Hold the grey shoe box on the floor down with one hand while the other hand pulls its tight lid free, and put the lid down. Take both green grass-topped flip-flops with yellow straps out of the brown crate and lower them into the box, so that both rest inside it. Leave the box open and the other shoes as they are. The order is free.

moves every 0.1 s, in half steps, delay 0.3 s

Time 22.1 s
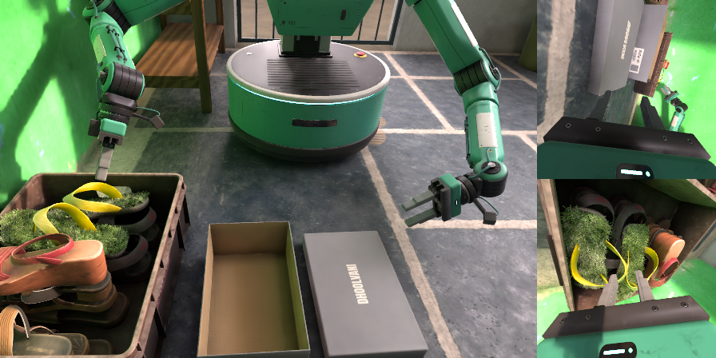C538 R410620405476579444543457421032e388565521 L589641403410537477463407494052e662596502

hold
hold
hold
R497508490
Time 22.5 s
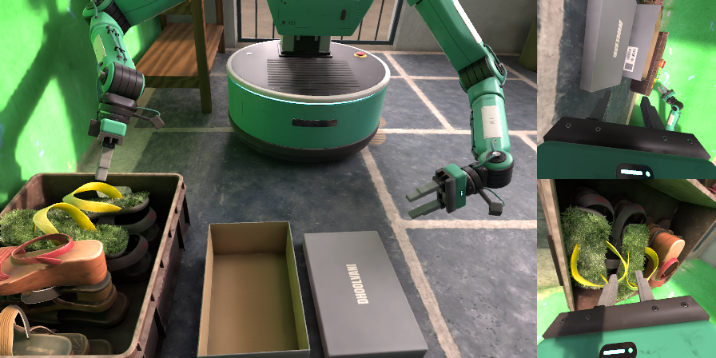C538 R410620405476579444543457421032e388565521 L589638403410537477464407494052e663595502

R492520481
R489532473497500500500
R488536469
R489534470
R491528476
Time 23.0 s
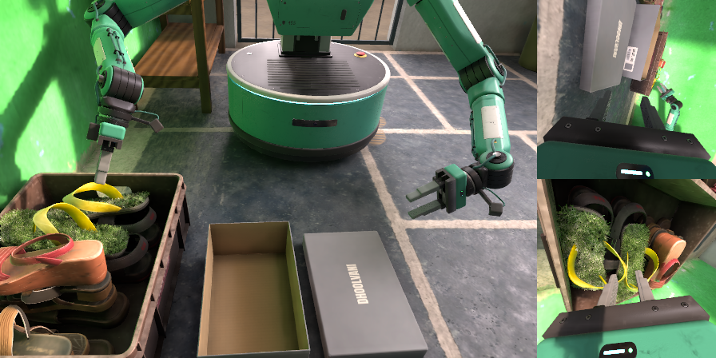C538 R409623402476579444543457421032e390568519 L589638403410537477464407494052e663595502

R492524481
R491524482
R493520485
R496514488
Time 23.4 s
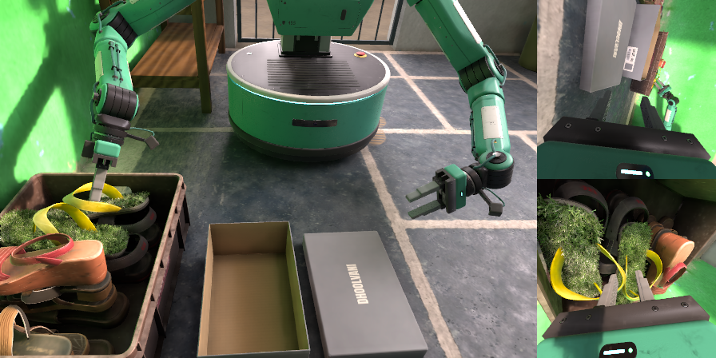C538 R406631397476579443543456421032e393574515 L589638403410537477464407494052e663595502

R498506494
hold
hold
R500498500500500500468
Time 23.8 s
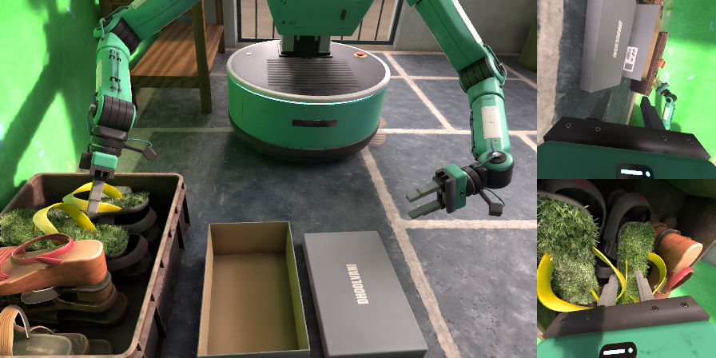C538 R405635394476579443543456421032e395576513 L589638403410537477464407494052e663595502

hold
hold
hold
hold
hold
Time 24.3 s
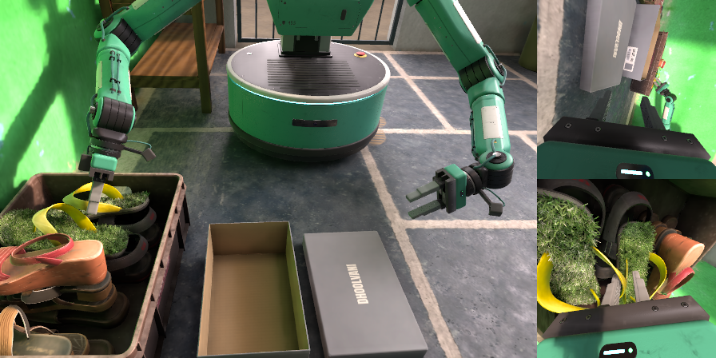C538 R405635393476579443543456421009e395576513 L589638403410537477464407494052e663595502

hold
R500496503
R498496504
hold
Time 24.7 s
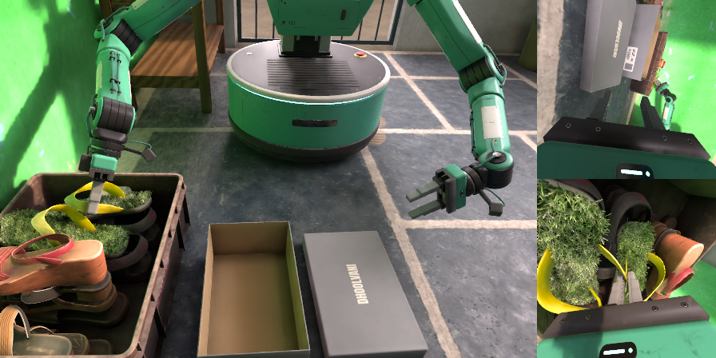C538 R405635393476579443543456421007e395576513 L589638403410537477464407494052e663595502

hold
hold
R500490503
R500480503
R498468501
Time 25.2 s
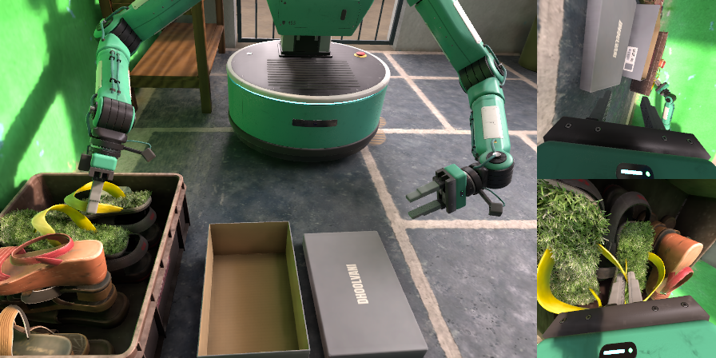C538 R405635393477578442543455422007e395576514 L590638403410537477464407494052e663595502

R498458501 L501498502
R498442501
R501426502e483468498
R501414502e482462497
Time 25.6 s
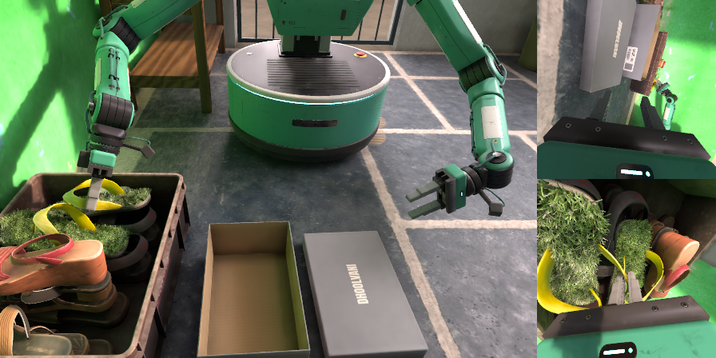C538 R405631393476579443543456421007e394574514 L589638403410537477464407494052e663595502

R498412501
R500410500
R500414500
R500424500
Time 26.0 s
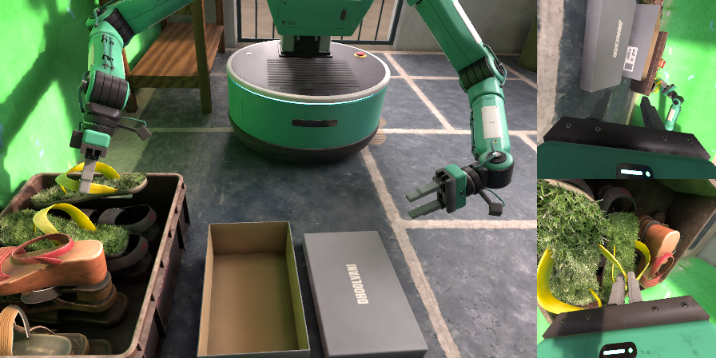C538 R405616394476579443543456421007e390567514 L590638403410537477464407494052e664595502

R500444500
R501468502
R500486500
hold
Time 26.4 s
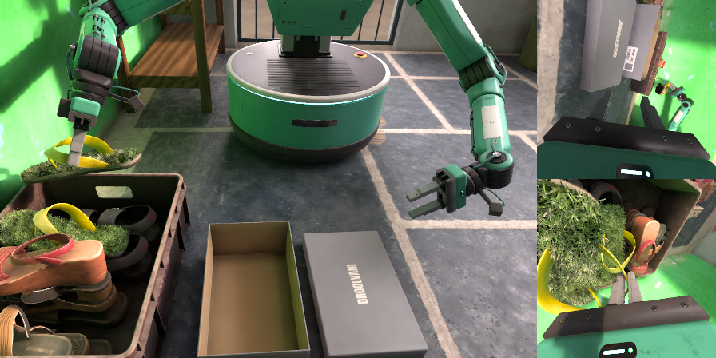C538 R405599394476579443543456421007e389562513 L590638403410537477464407494052e664595502

hold
hold
hold
hold
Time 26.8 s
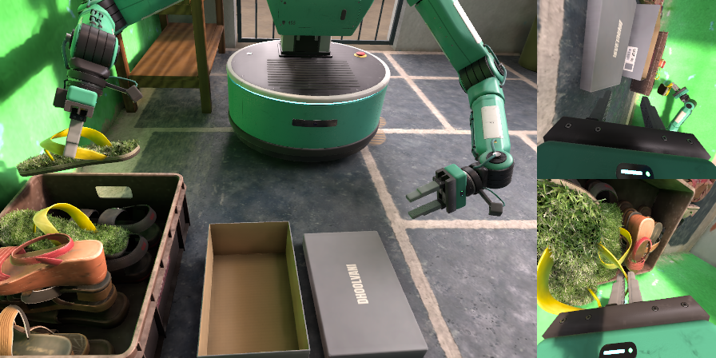C538 R405598393476579443543456421007e389562513 L590638403410537477464407494052e664595502

R501498502
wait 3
R523488494501494502500
R550478488501488502500
R579468480501482502500
R597462477500476503500e522512457
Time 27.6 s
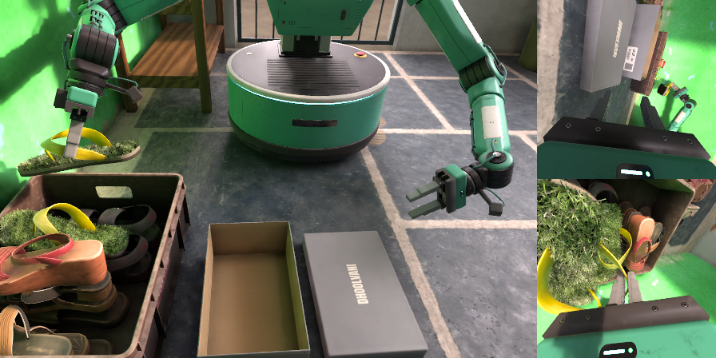C538 R405598393476579443543456421007e389562512 L590638403410537477464407494052e664595502

R607464474500470503500e525512452
R608468475500466503500e528514452
R604480476500464503500e529516456
R595486478500462503500 L500498500
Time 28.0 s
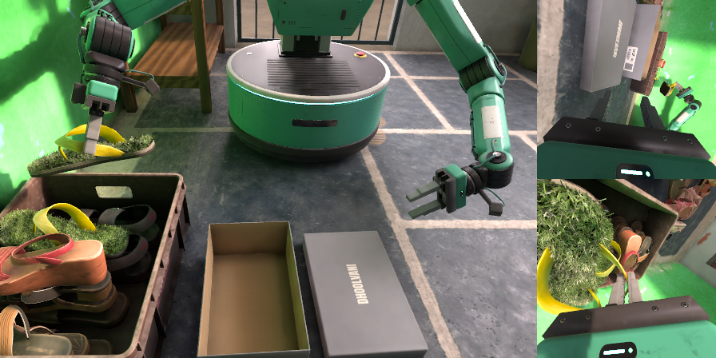C538 R422592389483578440555457428007e393565504 L590638403410537477464407494052e663595502

R586494480500460503500
R580498482500460503500
R576502486500462503500
R571502487500462503500
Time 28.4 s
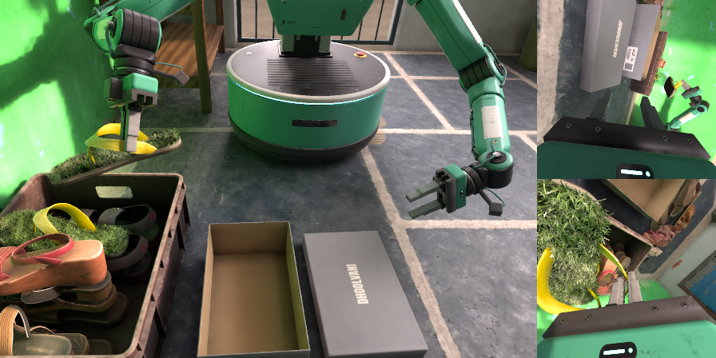C538 R445589383500578438574458448007e399568495 L590638403410537477464407494052e663595502

R568504486500460503500
R568506486500460503500
R570506488500462503500
R570504488500462503500
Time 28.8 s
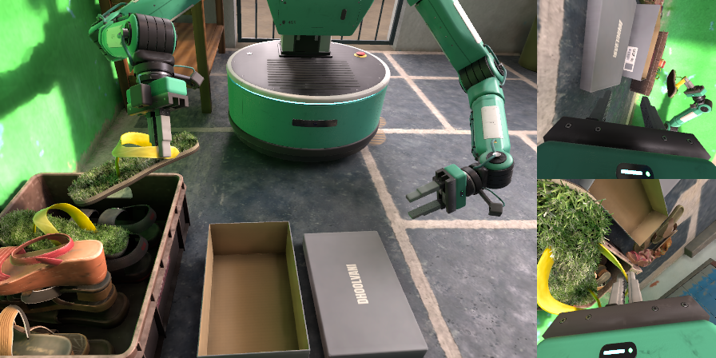C538 R460590380516578440587460471007e404570489 L590638403410537477464407494052e663595502

R570506488501462504500
R568504489499462506500e531498462
R568504489498462504500e531498462
R568504489500460503500
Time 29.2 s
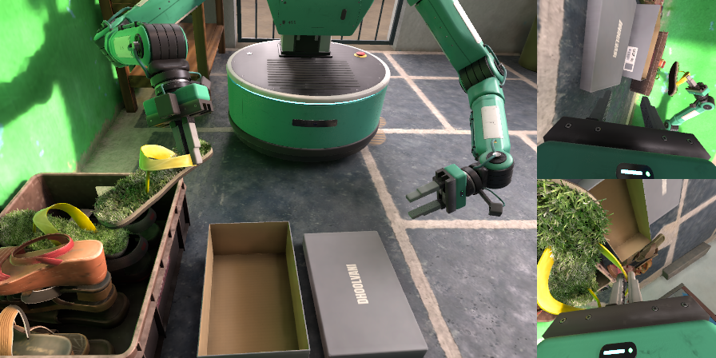C538 R473592377529578445592461493007e410571483 L590638403410537477464407494052e663595502

R568506489500460503500
R567504490498462504500
R567506490498462504500
R567508490501462504500
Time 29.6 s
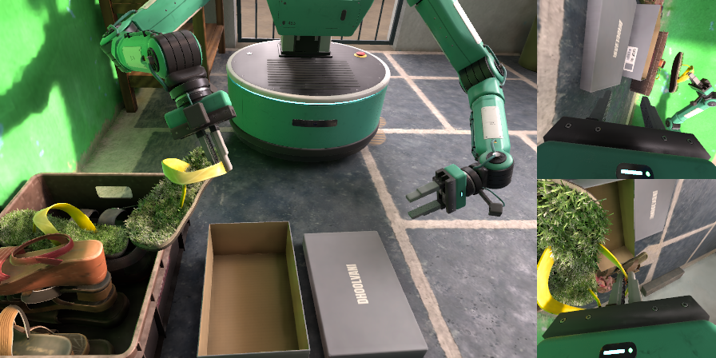C538 R489594374543579457590463523007e417571475 L590638403410537477464407494052e664595502

R565516489500462503500
R562528491498464504500
R548554493498472504500
R529572495500484503500
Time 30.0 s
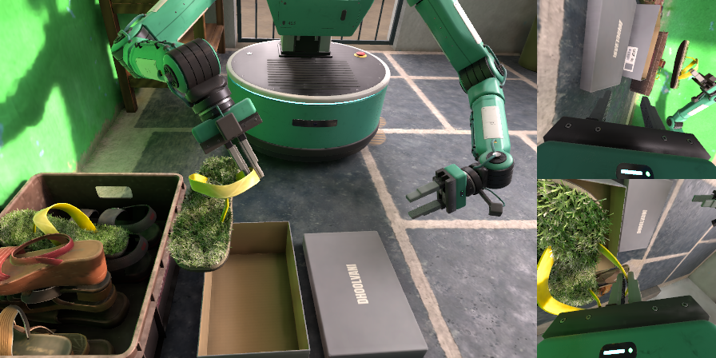C538 R501596372551580469583465544007e428571466 L590638403410537477464407494052e664595502

R512586498498494501500
R503586500
R498586501e514528512
R500586503e517526509
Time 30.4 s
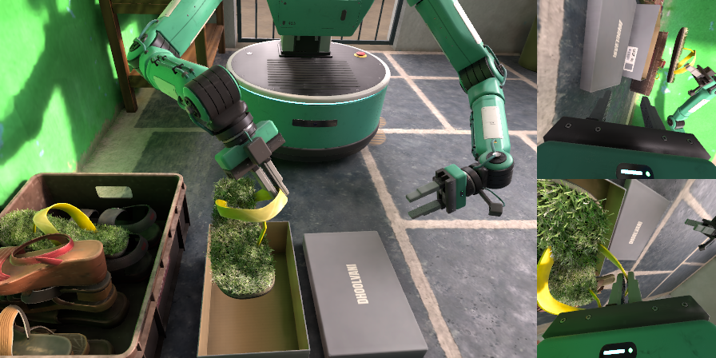C538 R510608371555581478574466558007e436575464 L590638403410537477464407494052e664595502

R500584500e522528508
R498586501e525530508
R500586500e528528506
R500584500
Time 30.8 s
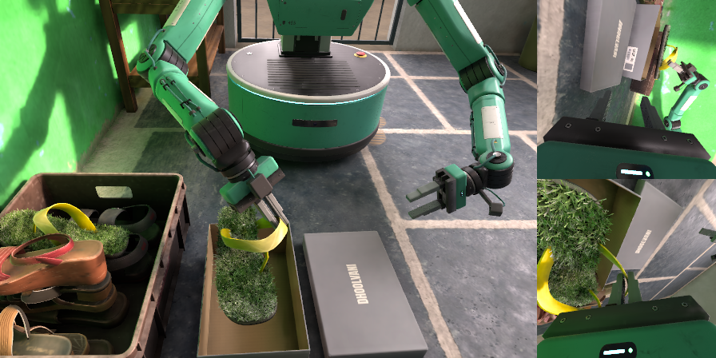C538 R510627371555581477574467559007e440581467 L590638403410537477464407494052e664595502

R498578501
R498566501
R498550501
R500530500
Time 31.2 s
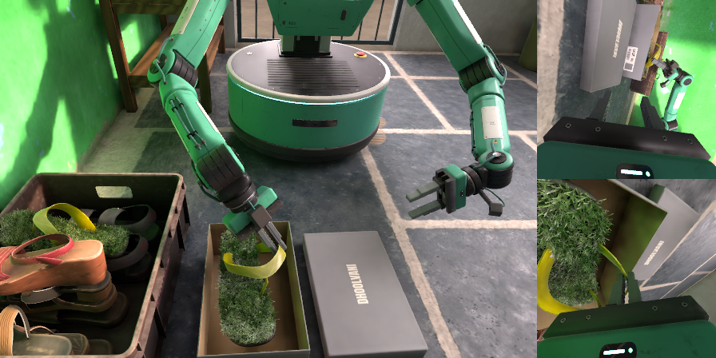C538 R510645371555581477574467559007e445587468 L590638403410537477464407494052e664595502

R500518500
R500512500500500500519
R500506500
hold
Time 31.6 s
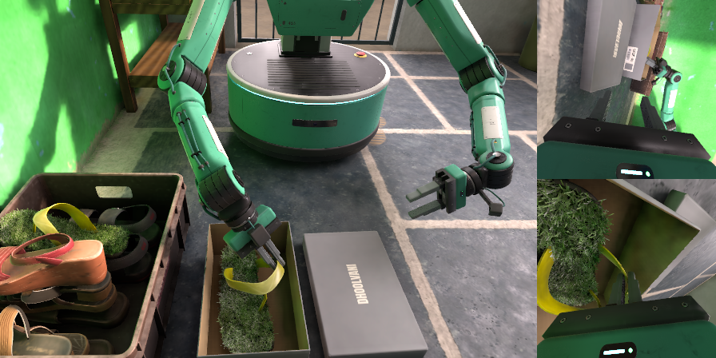C538 R510655371554581477574467558007e449589468 L590638403410537477464407494052e664595502

hold
hold
hold
R495488504
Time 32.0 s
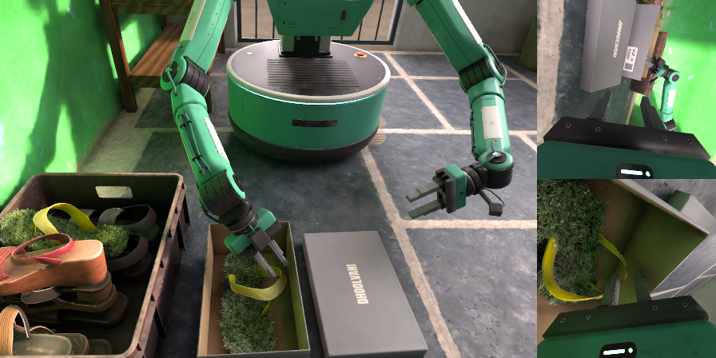C538 R510657371554581477574467558026e450589468 L590638403410537477464407494052e664595502

R489474506
R482458507
R481442508
R485420507
R493400503e458468495
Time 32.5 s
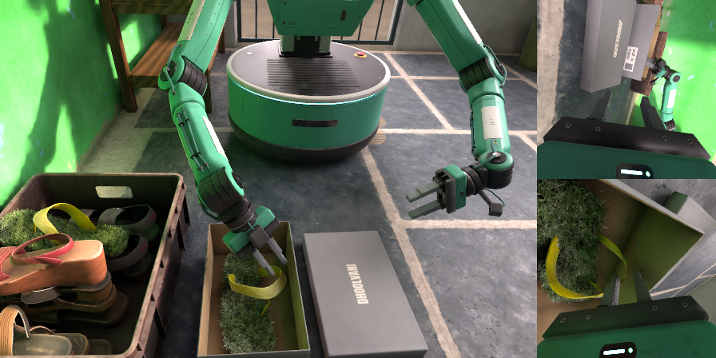C538 R509653372554581477574467558026e446589469 L590638403410537477464407494052e664595502

R497390502
R494390502500498503500
R482394507499494508500
R466402512500490516500
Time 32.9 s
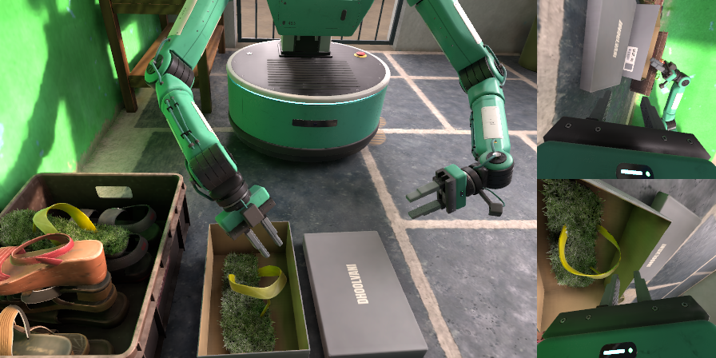C538 R506633373554581477574467558026e437583469 L590638403410536477464407494052e664595502

R450426517500486523500
R438452522501484530500
R432476524501482533500
R432490524501480533503
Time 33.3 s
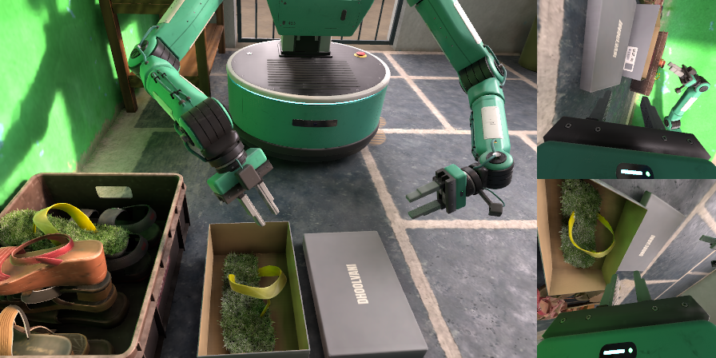C538 R501615374548585479574473562026e430574467 L590638403410536477464407494052e664595502

R432500524501480533500
R432502524501482533500e473470504
R429504523499482534500
R429504523499482534500
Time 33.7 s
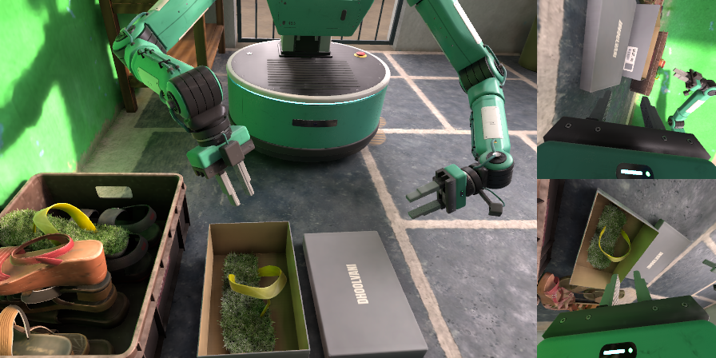C538 R487611379530594484569490571029e423567468 L590638403410536477464407494052e664595502

R431504522501482533500
R432502521502482534500
R432504521502482534500
R432502521499482534500
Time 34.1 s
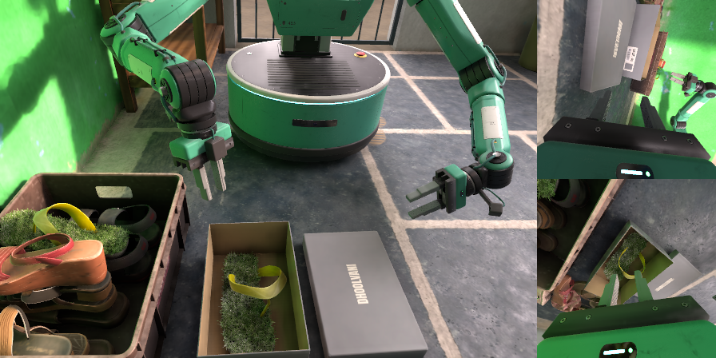C538 R471612384506599486559507581029e417562470 L590638403410537477464407494052e664595502

R431502522499480534500
R429500521499480534500
R431502519501482533500
R432500521501482533500
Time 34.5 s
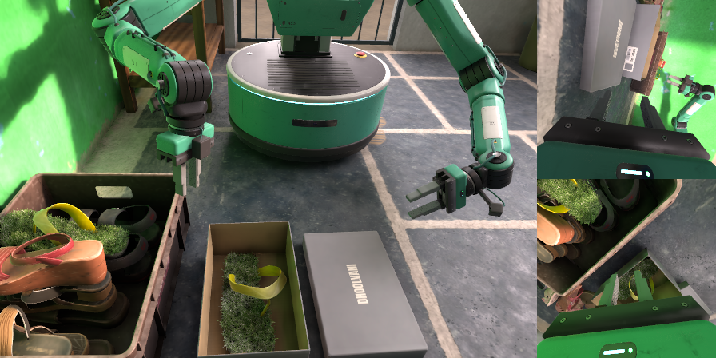C538 R459613388486598486546519587029e412559472 L590638403410537477464407494052e664595502

R432500521499482534500
R432498521499482534500e477482519
R431500519501482533500e477482519
R433498518501482533503
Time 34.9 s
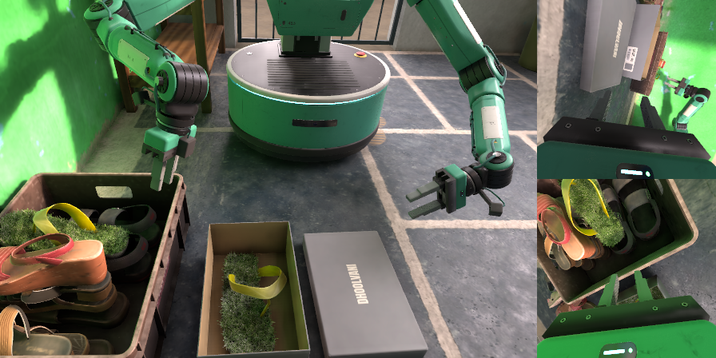C538 R444614392466592483528527592029e407556476 L590638403410537477464407494052e664595502

R434500520499482534500
R431500519499482534500
R428506516499482534500
R426512513499484531500
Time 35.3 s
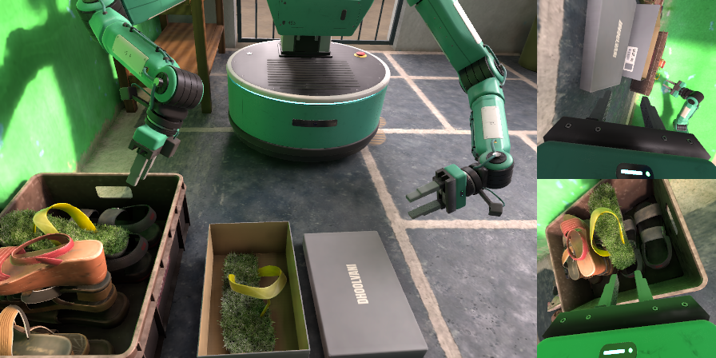C538 R430614396447582477508532594032e402553481 L590638403410537477464407494052e664595502

R430528505500486526500
R435540496499490518500
R450542489
R468534489500498503500
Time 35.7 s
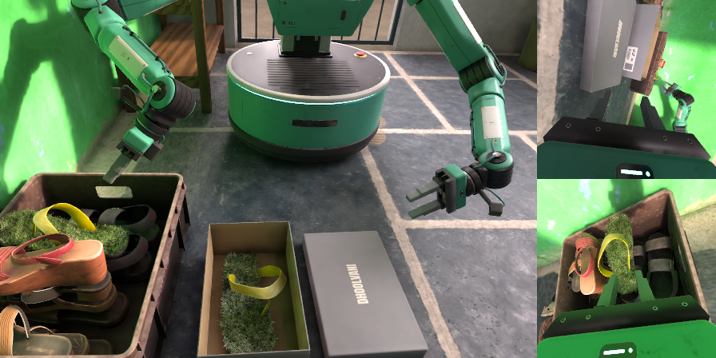C538 R415616399433568469489532594032e398552487 L590638403410537477464407494052e664595502

R487518493
hold
R500498500
hold
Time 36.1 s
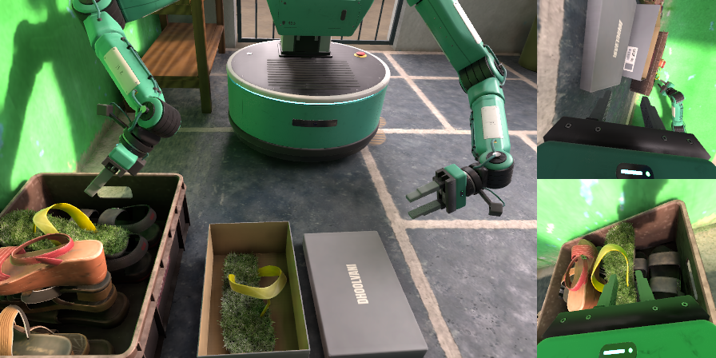C538 R406624397430564467484531594032e398554488 L590638403410537477464407494052e664595502

R497498500
R488504497504500499500
R475512494510502497500
R465518492513502494500
R461522490512502496500e507498489
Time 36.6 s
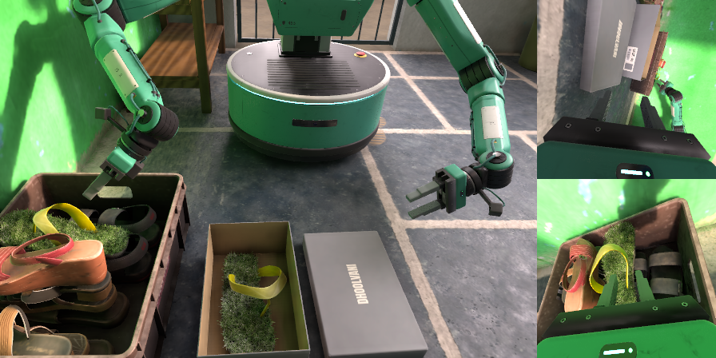C538 R405625397430564468484530594032e398554488 L590638403410537477464407494052e664595502

R466524489509502498500
R474522490
R478520492
R477520493
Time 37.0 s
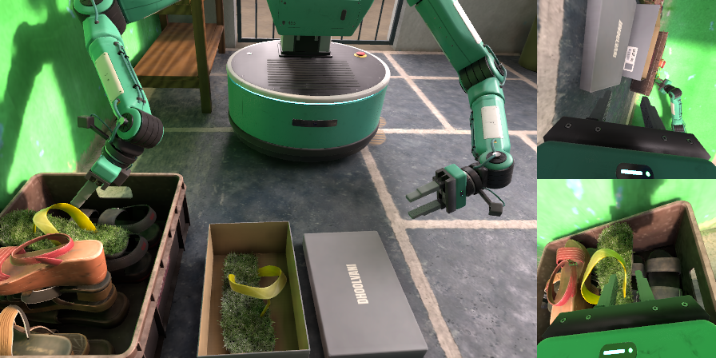C538 R397630395432568474486522596032e399554486 L590638403410537477464407494052e664595502

R481518495
R486512496
R495504497
R499500498
